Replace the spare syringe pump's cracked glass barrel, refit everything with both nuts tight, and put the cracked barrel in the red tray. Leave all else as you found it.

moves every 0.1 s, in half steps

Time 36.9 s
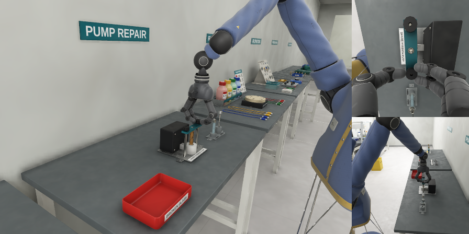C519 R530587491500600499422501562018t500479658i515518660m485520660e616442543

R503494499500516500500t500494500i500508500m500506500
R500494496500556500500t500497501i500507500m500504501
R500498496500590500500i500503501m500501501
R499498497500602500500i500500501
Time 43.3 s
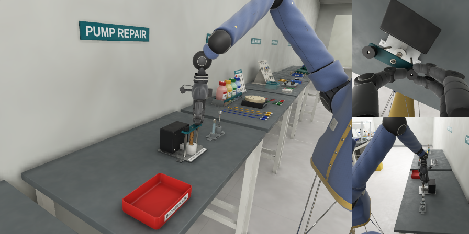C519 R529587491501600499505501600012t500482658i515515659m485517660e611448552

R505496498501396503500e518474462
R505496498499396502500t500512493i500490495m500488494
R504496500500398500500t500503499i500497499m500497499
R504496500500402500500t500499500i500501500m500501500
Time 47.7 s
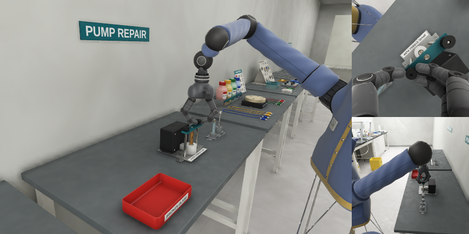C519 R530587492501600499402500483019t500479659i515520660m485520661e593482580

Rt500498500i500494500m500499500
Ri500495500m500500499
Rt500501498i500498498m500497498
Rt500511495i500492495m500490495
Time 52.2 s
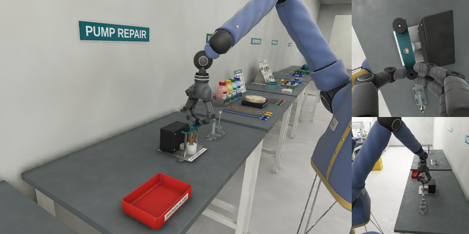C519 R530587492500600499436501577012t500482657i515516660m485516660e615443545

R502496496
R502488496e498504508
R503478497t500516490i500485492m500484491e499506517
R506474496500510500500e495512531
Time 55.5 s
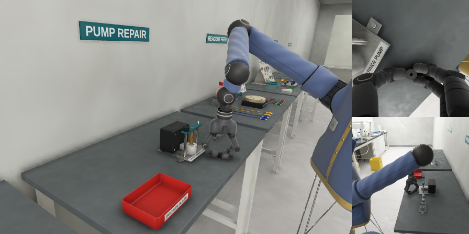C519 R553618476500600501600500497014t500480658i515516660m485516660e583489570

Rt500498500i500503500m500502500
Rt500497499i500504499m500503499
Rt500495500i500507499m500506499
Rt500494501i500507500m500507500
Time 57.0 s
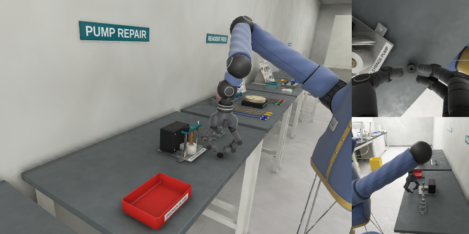C519 R553610476500600501600500497028t500474658i515525660m485524660e586483571

R493426497500520500500e524470505
R481428493500548500500e519478502
R470434493500576500500e508486497
R464448492500590500500e499498493
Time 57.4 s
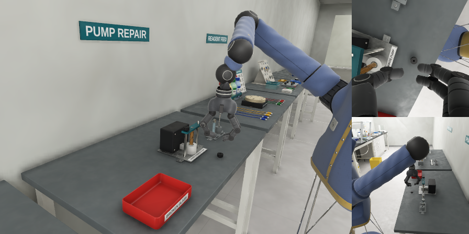C519 R549595476500600500594500465028t500474658i515525660m485524660e591478571

R459456492502596501500e504482482
R460464491502596501500e509474476
R460464491499596502500e502484481
R461470493499598502500e506482478
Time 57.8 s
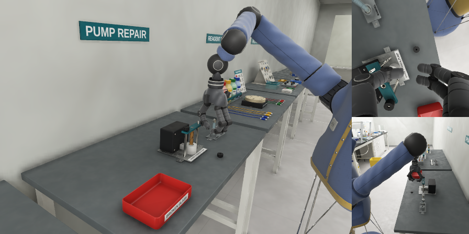C519 R540587474501600500549500413028t500474658i515525660m485524660e592474567

R461474493499598502500e502484477
R462476491502596501500e491500481
R459478492500596500500e495492478
R459482492499598502500e496492476
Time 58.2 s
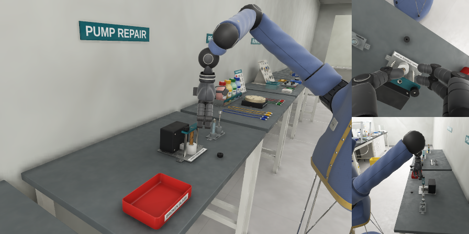C519 R533583473501600500489500401028t500474658i515525660m485524660e592471562

R462480491501596503500e488506483
R462486491499596502500e482518487
R459488492499596502500e490502478
R461488493499594502500e491500476
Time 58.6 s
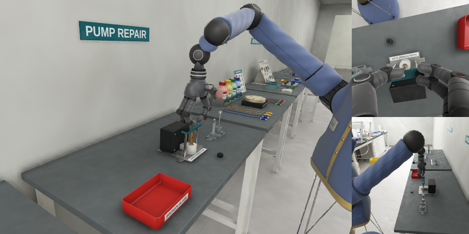C519 R523580472500600500421500439028t500474658i515525660m485524660e590471557

R467490491500588500500e496492472
R475500493500568500500e495498478
R483504494499544502500e492506490
R493504497499520502500e491512500
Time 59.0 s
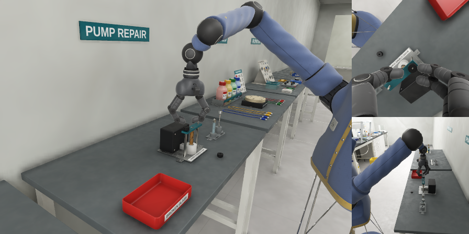C519 R517580471500600500401500485028t500474658i515525660m485524660e589470553

hold
hold
hold
R501506498502500501500
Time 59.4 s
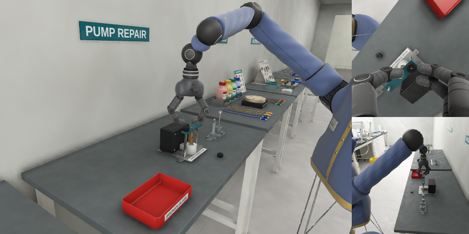C519 R516580471500600499401500487028t500474658i515525660m485524660e588471553

R501516498
R501524498
R501526498
R503522499
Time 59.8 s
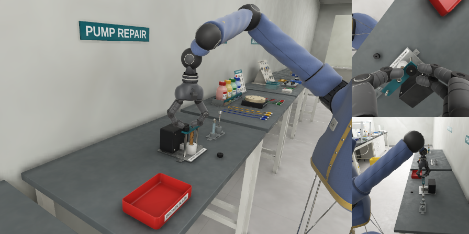C519 R516585471500600500401500487028t500474658i515525660m485524660e586473554

R503518497
R502510496
hold
hold
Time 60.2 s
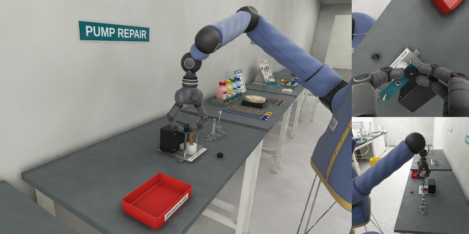C519 R516588471500600500401500487028t500474658i515525660m485524660e585475554

R503496499t500504500i500496500m500496500
Rt500505500i500495500
Rm500496500
Rt500503500i500495500m500496500
Rt500503500i500495500m500496500
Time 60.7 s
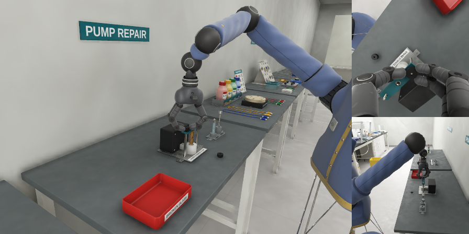C519 R516587472500600500401500487018t500479659i515519660m485519660e585475554

Rt500498500i500499500m500496500
Rt500502498i500498498m500498499
Rt500510494i500491495m500492496
Rt500518489i500485492m500486492
Rt500515492i500487494m500488494
Rt500513494i500488495
Rt500513494i500488495
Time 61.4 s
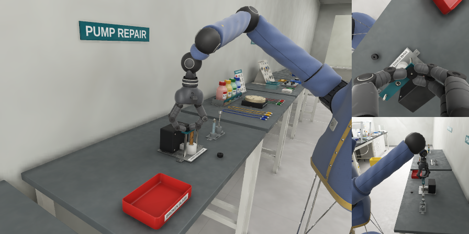C519 R516588472500600500401500487013t500482657i515517659m485516659e585475554

Rt500514493i500487494
Rm500489495
Rt500514492m500488495
R502498496501498498500t500515491i500486493m500488494
R501498498501486498500
R501496498500472500500t500516491i500485493m500487494e504490491
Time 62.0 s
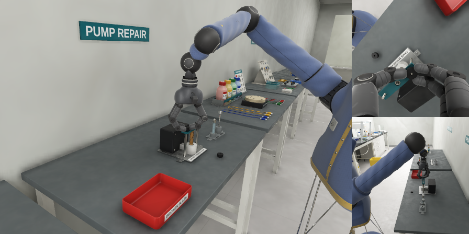C519 R516588472501600500401500483013t500482657i515517659m485516659e585475554

R501496498502450501500t500517490i500484492m500487493
R501496498502432501500m500486493
R500496500500414500500t500518489i500483491m500485492e514476484
R500496500500402500500
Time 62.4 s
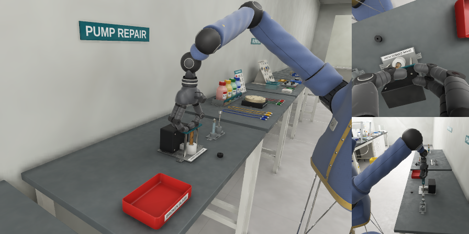C519 R516588472500600500425500433012t500482657i515517659m485515659e588470551

R500496500500396500500e517470477
R498496499500396500500
R498496499500396500500e517472473
R498496499500394500500
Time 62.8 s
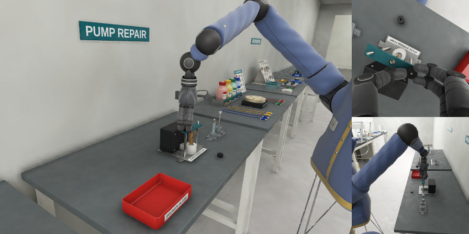C519 R516588472500600500492500400012t500482657i515517659m485515659e592464546

R499496497502394501500e519470465
R499496497502394501500
R499496497500392500500e520470461
R499496497500392500500
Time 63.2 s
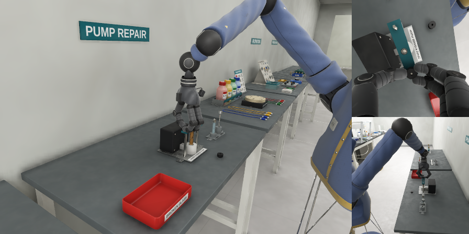C519 R515588472501600500564500423012t500482657i515517659m485515659e597457539

R499496497500390500500
R499496497500390500500e522474457
R499496497500390500500
R500496496499392502500
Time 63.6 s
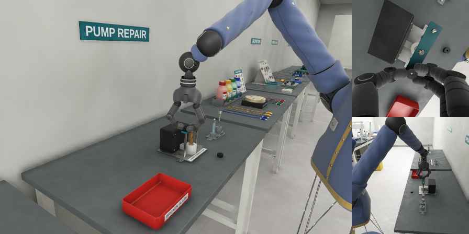C519 R515588471501600500600499492012t500482657i515517659m485515659e602451530

R500496496500390500500e523476451
R502496496500388500500
R502496496502386501500
R502496496500390500500
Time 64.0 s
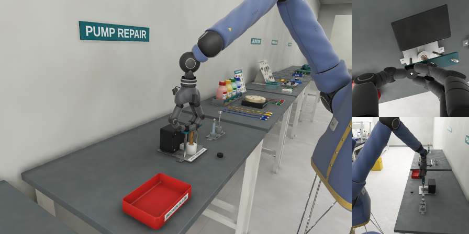C519 R515587471500600501574499567012t500482657i515517659m485515659e607445519

R502496496500398500500
R501496498500400500500e505496485
R501496498500400500500e499502502
R503496499498400499500t500510494i500490495m500492496e495504506
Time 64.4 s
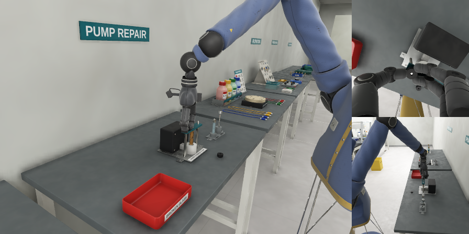C519 R516588471500600501519499598012t500482657i515517659m485515659e609444514

R503496499498400499500t500501500i500499500m500499500e496502505
R501496498500410500500t500499500i500501500m500501500e493504506
R502496496500446500500t500498500i500503500m500502500e491508511
R502498496500480500500t500497499i500503499m500503499e488510516
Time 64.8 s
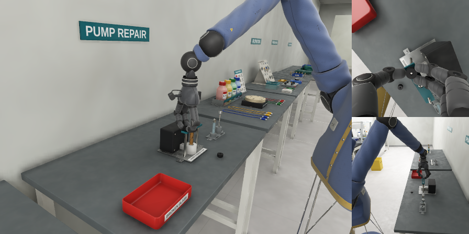C519 R516587471500600500460500592017t500479658i515519660m485518660e610443515

R501496498500498500500t500495500i500505500m500506500e487510518
R499492497500510500500t500495500i500505500m500507500e485512522
R500494496500540500500
R502498496500572500500t500499500i500502500e480516524
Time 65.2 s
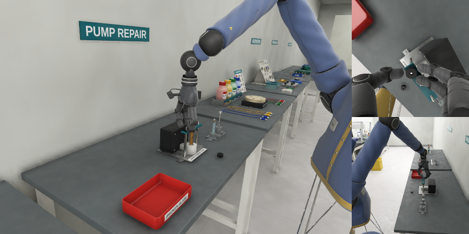C519 R516587471500600500477500597028t500474658i515524660m485524660e608445520

R501498498500590500500m500500501
R499498497500604500500
R499498497500610500500e468528540
R498500499500610500500t500500501
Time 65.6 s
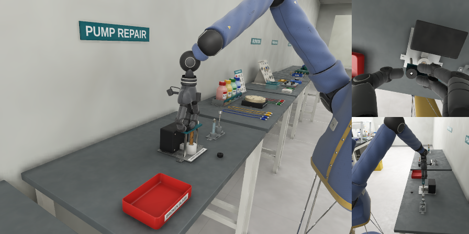C519 R515587471500600500550500587028t500474658i515524660m485524660e603449528

R499498497500608500500
R500498500500610500500e469534539
R500498500500608500500
R502498501500608500500
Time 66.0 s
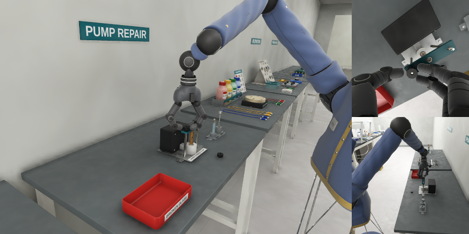C519 R515587471500600500597500525028t500474659i515524660m485524660e598455537

R502498501500610500500e471536530
R502498501500608500500
R503498499501606498500
R502498501501606498500e473536525
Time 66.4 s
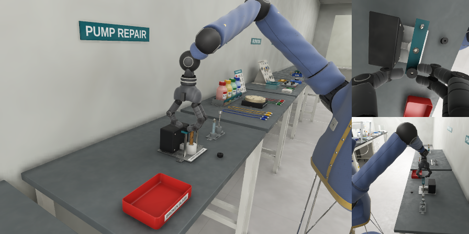C519 R515587472500600500586500449028t500474659i515524660m485524660e593463545

R503498499500604500500
R505498498502604501500
R504498500500602500500e477534520
R505500498500602500500
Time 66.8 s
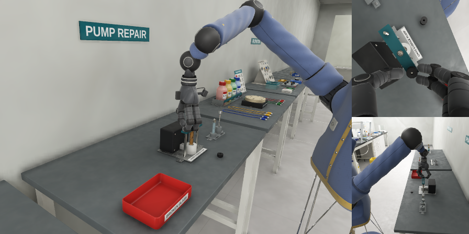C519 R515587472500600500527500404028t500474659i515524660m485524660e589469551

R505498498500604500500
R506498496500604500500e477536516
R503498497500602500500
R504498495500602500500e482530511
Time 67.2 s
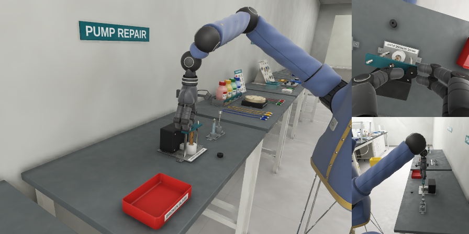C519 R516587472500600500454500411028t500474659i515524660m485524660e585476555

R504498495500602500500
R504498495500600500500e482530510
R502500496500598500500
R502500496500596500500t500502500i500499501m500498500e483530508
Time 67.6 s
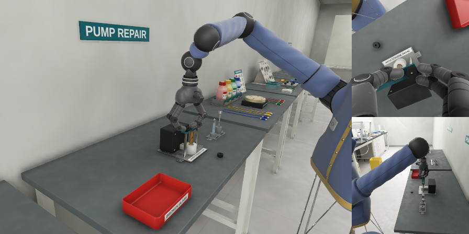C519 R516587472500600500410500456028t500474659i515524660m485524660e582482557

R503502495500572500500t500505500i500495501m500495500e490516502
R503502497500532500500i500495500m500495500e500498496
R503500497t500504500i500494500m500495500
Rt500503500i500494500m500495500
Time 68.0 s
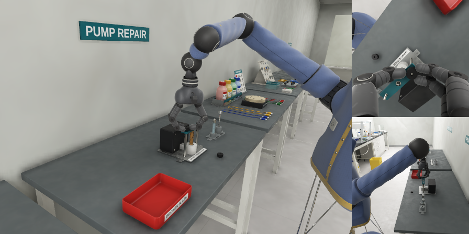C519 R516587471500600500401500487019t500479659i515520660m485519661e581482557

Rt500503500i500499500m500499500
R501498498500500500500t500499499i500498499m500498499
Rt500507495i500492496m500492496
Rt500515490i500485492m500485492
R503498499500498500500t500520488i500482490m500482490
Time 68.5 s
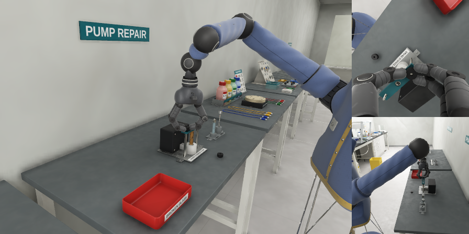C519 R516588471500600500401500487013t500481657i515516659m485517660e581483557

R503496499500472500500i500484491e516468483
R502496501500432500500t500519489i500484492m500482491e527448475
R502494501500406500500
R500494500500398500500e517470482
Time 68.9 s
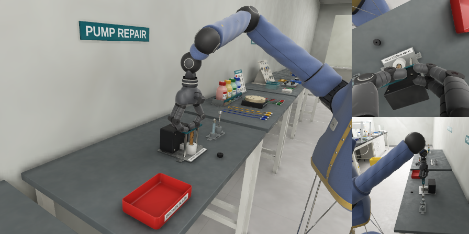C519 R516588472500600500419500441012t500482658i515515659m485517660e585475554

R499496502500398500500
R500496500500402500500e508486488
R498496499500408500500
R498496499500406500500
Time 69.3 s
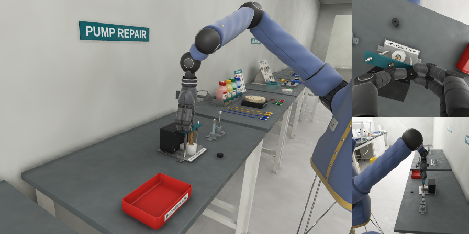C519 R516588472500600500476500403012t500482658i515515659m485516660e588470551

R498496499502402501500e515472476
R496496498502398501500
R497496497500396500500e519468469
R497496497500394500500
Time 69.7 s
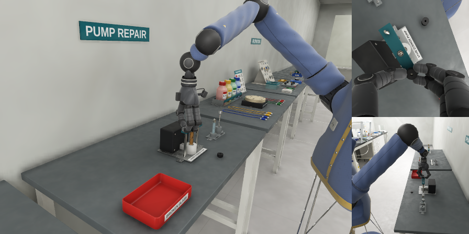C519 R515588472500600500549500413012t500482658i515515660m485516660e592464546

R497496497500394500500
R497496497502392501500e520470461
R498496495502390501500
R498494495500390500500e522468457
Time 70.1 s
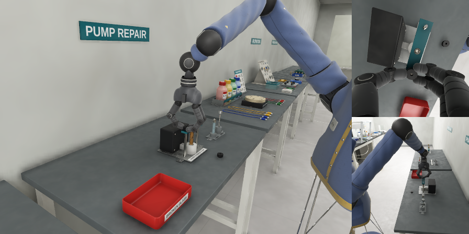C519 R515588472500600500596500473012t500482658i515515660m485516660e596457539

R500496496500390500500
R501494494500390500500
R501494494502392501500e524474454
R503496495499392502500
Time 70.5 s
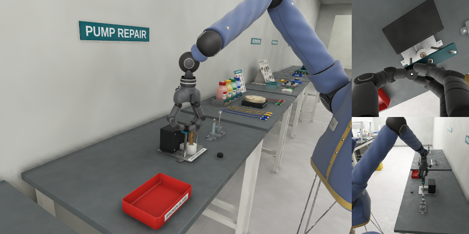C519 R515587471500600500587499550012t500482658i515515660m485517660e601451530

R503494495499390502500e524474452
R504496495500386500500
R504496495502384501500
R503496497500386500500
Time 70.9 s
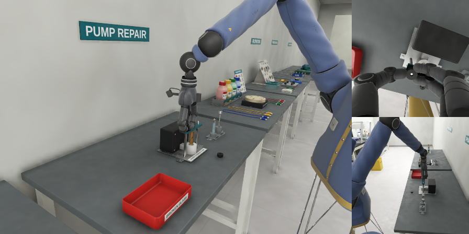C519 R515587471500600501522499597012t500482658i515515660m485517660e607445519

R503494497500392500500e516490465
R505496498500396500500e508496484
R504496500500398500500t500510495i500492496m500490495e501500498
R504494500500402500500t500499500i500499500m500499500e496502505
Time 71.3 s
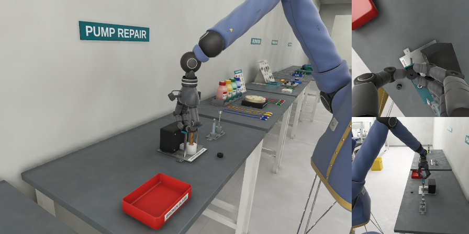C519 R516587471500600500449500586012t500481658i515515660m485517660e610443514

R504496500500414500500t500499500i500501500m500501500e495504506
R503496499500448500500t500498500i500502500m500503500e491506511
Rt500497499i500503499m500504499
R503494499t500494500i500507499m500507499
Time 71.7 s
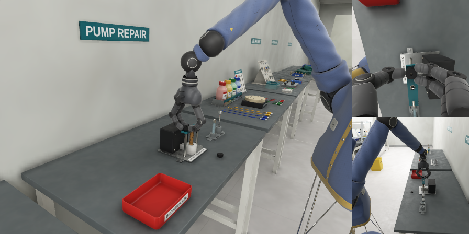C519 R516587471500600500425500566019t500478658i515519660m485520660e609443516

R503494499500514500500t500494500i500508499
R502494496500556500500t500497500i500506500m500503500
R498498495500594500500i500502500
R497498497500608500500t500501500
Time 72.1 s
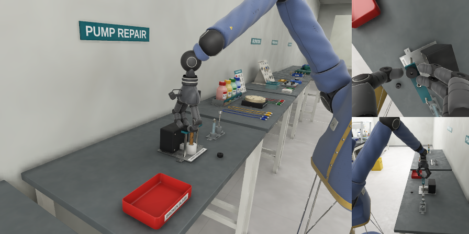C519 R516587471500600500462500593029t500473658i515525660m485524660e607445521

R499498497500608500500
R499498497500610500500
R499498497500608500500
R499498497500610500500e470534537
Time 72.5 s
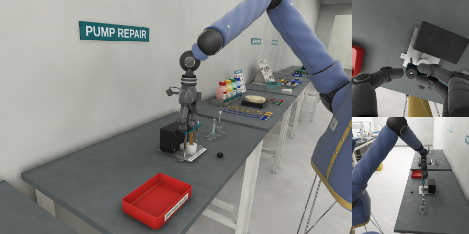C519 R515586471500600500540500592028t500474658i515525660m485524660e601451532

R499498497502610501500
R500498500502608501500
R500498500500610500500
R500498500500608500500e472536533
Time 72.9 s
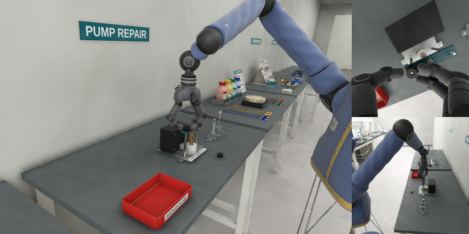C519 R515586471500600500594500535028t500474658i515525660m485524660e596458540

R500498500500610500500
R503498499500606500500e475534526
R504500502500606500500
R504498500500604500500
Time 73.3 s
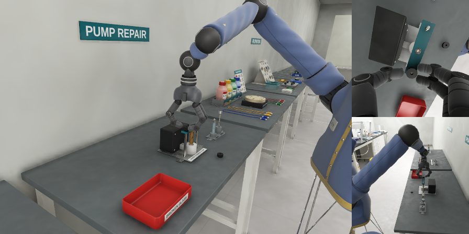C519 R515586472500600500591500459028t500474658i515525660m485524660e591465547

R503498499500604500500e476534520
R503498499501604498500
R503498497501602498500
R505498498500602500500e478534519
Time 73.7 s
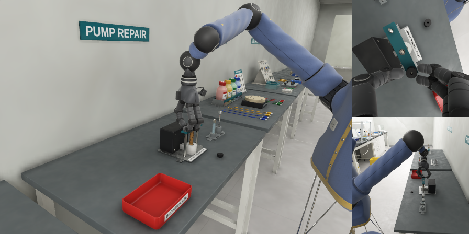C519 R515586472500600500539500408028t500474658i515525660m485524660e587472552

R504498500500600500500
R505498498500600500500e483532514
R503500497500600500500
R504498495500600500500e482530510
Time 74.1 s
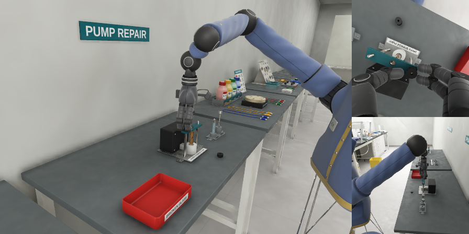C519 R516587472500600500467500406028t500474658i515525660m485524660e584478556

R503498497500600500500
R504496495500600500500
R504500495500600500500e483530508
R504500495500600500500
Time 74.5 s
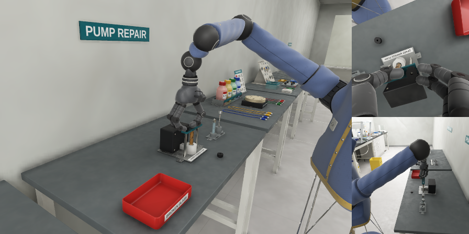C519 R516586472500600500412500452028t500474658i515525660m485524660e581484559

R504500495500594500500t500503500i500497500m500497500e486524502
R502502496500562500500t500505500i500495500m500495500
R502502496m500495500e499496493
Rt500503500i500495500m500495500e503490493
